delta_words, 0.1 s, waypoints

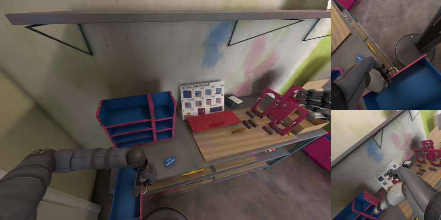R 375 183 223, -77 33 54, 59 4 81, 96, tips 15 -12 123, 21 106 124, 4 106 125, -13 107 122, -28 104 102. L -112 633 155, -48 87 -12, -87 -49 -8, 1, tips 16 -34 124, 23 -50 124, 8 -51 124, -10 -43 56, -22 -42 51. Base. Camera 1569, 0 68 73, 100 0 0

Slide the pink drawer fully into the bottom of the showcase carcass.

R near 1t500500500 L left 17 up 1 away 16 cw 18 tipright 1 close 1t500480492i499505498m496514492r500501500l500500500 B500500501
